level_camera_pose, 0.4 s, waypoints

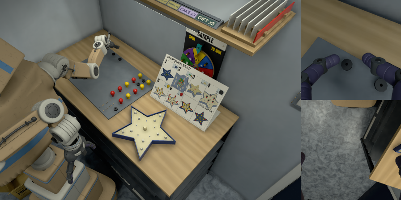R -244 814 364, 0 100 0, 41 0 91, 126, tips 0 -74 146, 0 74 147. L -262 1066 1383, 18 73 67, 97 0 -25, 31, tips 0 24 146, 0 -24 146. Base. Camera 1158, 1 77 64, 100 -1 0
R439704341500600500541500591126t500500500i500500500 L434767596518573567597500475031t500500500i500500500 B500500500

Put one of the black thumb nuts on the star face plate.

L433767598516572567597500477031t500499500
